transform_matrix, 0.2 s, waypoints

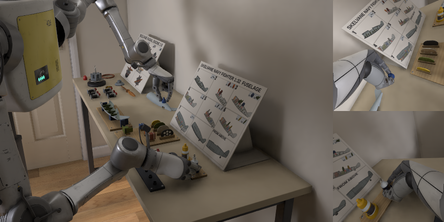R 546 48 29, 52 69 -50, 80 -60 0, 8, tips 16 33 134, 17 67 135, 7 48 68, -11 46 60. L 405 488 100, 0 1 -100, -99 16 0, 4, tips 16 -37 134, 17 -66 135, 7 -48 68, -11 -46 61. Base. Camera 562 -901 597, -10 92 -37, 100 10 -2
right matrix: 0.300 0.801 0.518 0.546 0.399 -0.598 0.695 0.048 0.866 -0.002 -0.499 0.029; gripper: 0.008; thumb: 0.016 0.033 0.134; index: 0.017 0.067 0.135; middle: 0.007 0.048 0.068; ring: -0.011 0.046 0.060
left matrix: -0.158 -0.987 0.003 0.405 -0.987 0.158 0.009 0.488 -0.010 -0.001 -1.000 0.100; gripper: 0.004; thumb: 0.016 -0.037 0.134; index: 0.017 -0.066 0.135; middle: 0.007 -0.048 0.068; ring: -0.011 -0.046 0.061
base: 0.000 0.000 0.000

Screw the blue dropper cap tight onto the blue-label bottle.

right matrix: 0.303 0.800 0.517 0.547 0.400 -0.599 0.693 0.048 0.865 -0.003 -0.502 0.026; gripper: 0.000; thumb: 0.016 0.054 0.127; index: 0.021 0.047 0.127; ring: -0.011 0.045 0.061
left matrix: -0.292 -0.956 0.001 0.410 -0.956 0.292 0.003 0.433 -0.003 0.000 -1.000 0.111; gripper: 0.000; thumb: 0.016 -0.046 0.131; index: 0.018 -0.057 0.133
base: 0.000 0.000 0.001
